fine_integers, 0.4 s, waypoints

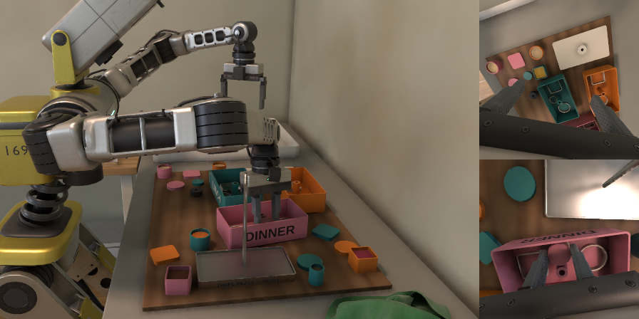R 461 -100 848, 3 -13 -99, -97 -26 0, 36. L 460 280 1049, 0 0 -100, 87 -50 0, 110. Base. Camera 260 -951 1310, 15 93 -34, 99 -15 2
46074,-9959,84793,24219,-18577,1639,3641,46036,27964,104869,27171,15739,-29,11000,0,0,0

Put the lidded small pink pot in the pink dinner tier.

46094,-9964,84236,24220,-18586,1647,64,46039,27960,104863,27173,15738,-30,11000,-22,0,-3
